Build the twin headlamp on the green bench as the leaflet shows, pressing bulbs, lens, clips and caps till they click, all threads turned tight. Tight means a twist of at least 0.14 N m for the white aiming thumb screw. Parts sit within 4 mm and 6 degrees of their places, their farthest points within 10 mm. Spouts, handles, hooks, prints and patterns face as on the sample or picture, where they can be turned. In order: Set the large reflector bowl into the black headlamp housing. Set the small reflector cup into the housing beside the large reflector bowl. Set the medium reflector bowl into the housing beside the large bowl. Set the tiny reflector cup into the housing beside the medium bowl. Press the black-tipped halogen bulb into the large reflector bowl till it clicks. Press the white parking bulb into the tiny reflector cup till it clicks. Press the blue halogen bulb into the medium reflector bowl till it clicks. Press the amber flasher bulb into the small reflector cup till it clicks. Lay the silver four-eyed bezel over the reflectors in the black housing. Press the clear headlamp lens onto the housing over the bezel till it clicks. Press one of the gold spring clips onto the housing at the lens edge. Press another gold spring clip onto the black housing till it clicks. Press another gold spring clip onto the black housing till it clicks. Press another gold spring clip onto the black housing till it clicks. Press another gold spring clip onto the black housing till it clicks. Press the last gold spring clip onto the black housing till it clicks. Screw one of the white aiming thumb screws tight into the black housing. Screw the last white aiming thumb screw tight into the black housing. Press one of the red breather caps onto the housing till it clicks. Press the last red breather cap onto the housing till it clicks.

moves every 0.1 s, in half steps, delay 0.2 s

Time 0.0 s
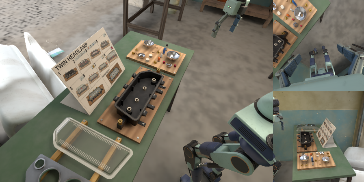C548 R627614467499600501587500550138e648524384

hold
B504500500
B514500500
B528500500
B541501500
B551501500
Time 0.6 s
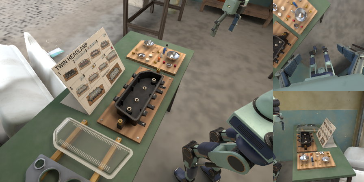C548 R624614472499600501587500550138e645524389

B559501500
B562500500
B560500500
B555501500
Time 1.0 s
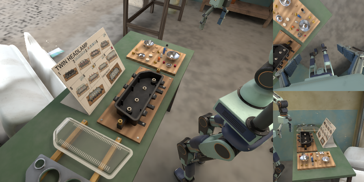C548 R611614493499600501587500550138e633524410

B548501500
B539501500
B526500500
B512500500
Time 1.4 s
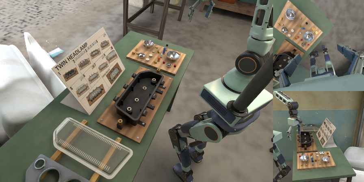C548 R600615512500600500587500550138e622524429

hold
hold
hold
hold
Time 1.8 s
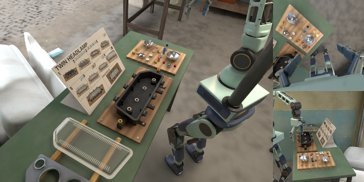C548 R599614514499600501587500550138e621524431

hold
hold
R486520497500500500473
R473542492
R462568488
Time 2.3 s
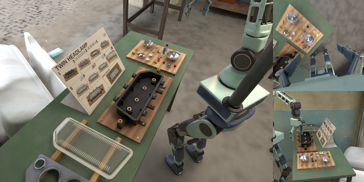C548 R599615514499600501587500550138e620525431

R461584490
R462596488
R464600489
R466602489
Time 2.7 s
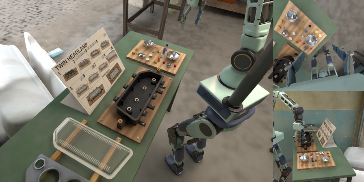C548 R591630512500600500587500550111e615527436

R469602491
R471600492
R471600492
R475592493
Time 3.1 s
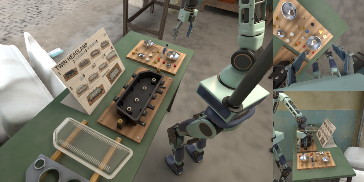C548 R583653510500600500587500550111e606533444

R481582495500498500500
R488560498
R492538499
R498518499
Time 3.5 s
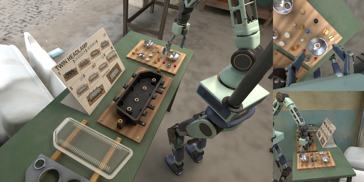C548 R578672509500600500586500550111e598540452

hold
hold
hold
hold
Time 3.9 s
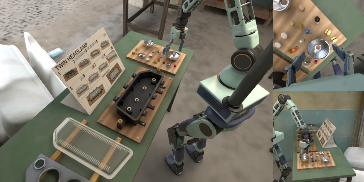C548 R578676509500600500586500550111e598541453

R499508497502500501500
R500516496
R500520496
R501518498
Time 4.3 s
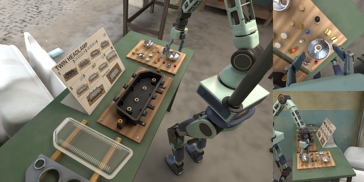C548 R578677508500600501586500550111e597541453

R501510498
R501504498
R500502500
R499502502502500501477
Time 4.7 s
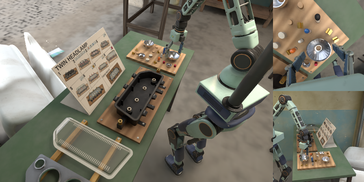C548 R578680508500600501586500550111e597542454

R499500502
R500498500500500500500
hold
hold
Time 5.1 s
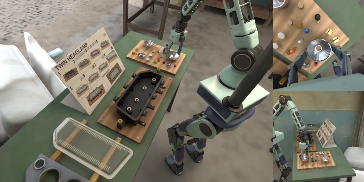C548 R578680508499600502586500550092e597542454

hold
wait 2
R498476495
R492452486
R478440462500498500500
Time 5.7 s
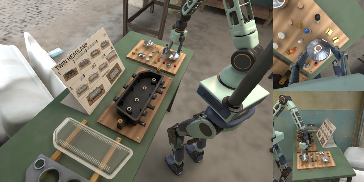C548 R578680508499600501586500550092e597541453

R463442439500496500500
R452452423
R448462415498496499500
R445474412498494499500e499480440
